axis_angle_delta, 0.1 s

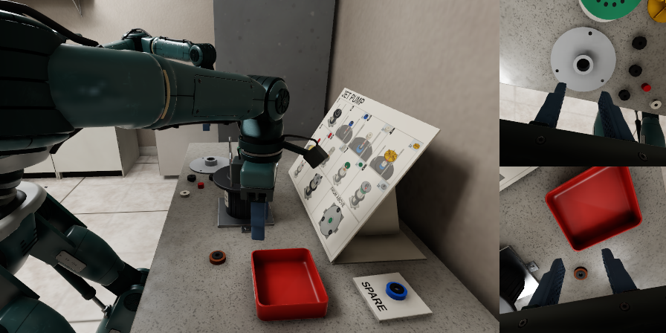R 506 -180 112, 0 1 -100, -21 -98 -1, 50. L 385 332 141, 0 0 -100, 1 -100 0, 44. Base. Camera 458 -615 404, 6 92 -40, 100 -7 0

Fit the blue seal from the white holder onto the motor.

right position: 4.6 -2.6 0.2; rotation: 0.00 0.00 -1.00 6.0
left position: 0.0 0.0 -0.1
base: 0.0 0.0 0.0
